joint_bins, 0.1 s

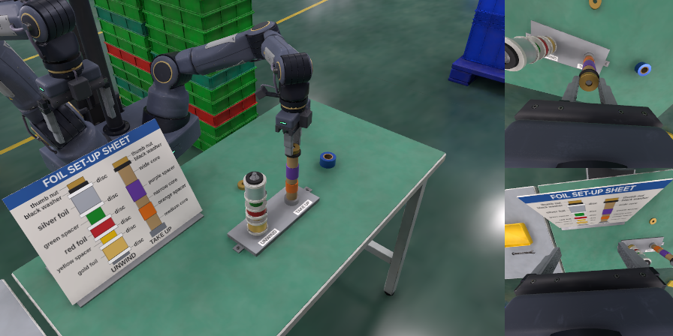R joints 5 2 21 83 -20 101 14, 372 -246 1215, 0 0 -100, 0 100 0, 110. L joints 21 61 72 63 108 -101 -131, 587 179 1016, 0 0 -100, -24 97 0, 36. Torso joints 513. Base. Camera 1154 -540 1699, -55 54 -64, 73 68 -4

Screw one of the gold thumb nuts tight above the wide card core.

128 128 128 128 128 128 128 255 128 129 130 128 126 127 87 109 128 128 128 128
